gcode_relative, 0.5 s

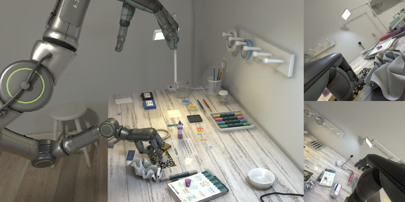R 707 71 571, 0 0 -100, 100 0 0, 114, tips 18 -13 147, 25 124 148, 5 125 149, -15 125 145, -33 123 122. L 770 381 15, 56 -20 -81, -76 28 -59, 0, tips 25 -52 96, 21 -56 148, 7 -52 88, -12 -48 79, -27 -46 72. Camera 632 -744 771, 9 91 -41, 99 -12 -5

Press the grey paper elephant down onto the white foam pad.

T1 G91 G1 X0.0 Y0.1 Z0.0
T2 G91 G1 X0.0 Y-0.5 Z23.4
T2 M100 (index) 0.2 -1.3 -0.1
